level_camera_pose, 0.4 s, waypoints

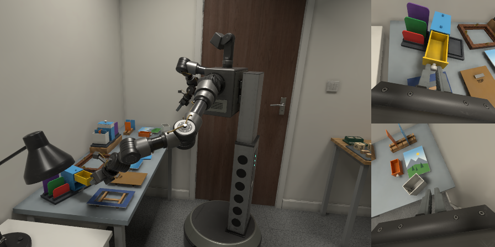R -55 447 1991, -55 82 15, 27 0 96, 8. L -396 558 955, -67 64 37, 49 0 87, 14. Base. Camera 1397, 1 28 96, 100 -3 0
R486612748445582515527500596008 L401640489433564537549500587014 B500500500

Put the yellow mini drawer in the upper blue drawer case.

R486612748445582515527500596009 L393640494433564538549500587000
